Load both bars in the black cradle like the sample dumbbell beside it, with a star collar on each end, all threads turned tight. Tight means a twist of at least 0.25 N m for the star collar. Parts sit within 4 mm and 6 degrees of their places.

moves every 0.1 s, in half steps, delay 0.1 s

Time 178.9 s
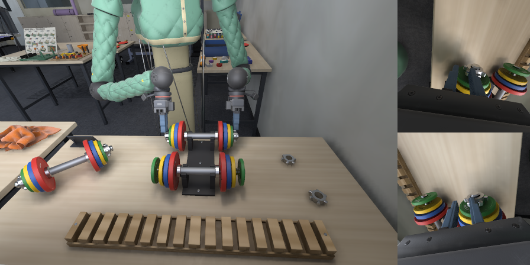C536 R461612412497591458506542590023e361601497 L538617417497590457494457410023e571602559

R507516589e489504555 L491440431
R504538589e485502563 L491454414
R501544557 L494484431
R499532510 L496512469
R498502465 L501528523
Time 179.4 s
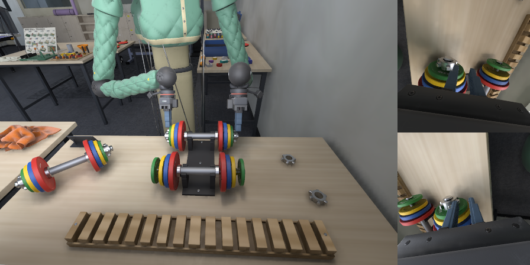C536 R462620425497590457506543590023e358601510 L537611402497591458495458409023e568602540

R497472431e518500440 L506536569e513500573
R496456414e521496423 L507540592e517498596
R495454418e521496429 L505538588e514496590
R500468483e512500476 L501496534e505498524
R504488554e499504524 L494452475e499502452
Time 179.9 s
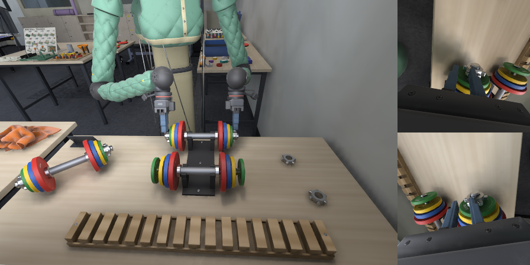C536 R462612410497591458506542590023e362601497 L537618418497590457494457410023e571602559

R507516589e489506555 L491440431e492502404
R505538590e483504564 L492454412e487500391
R501544557e487500543 L495484432
R499536518 L496508463
R500520503 L498512484
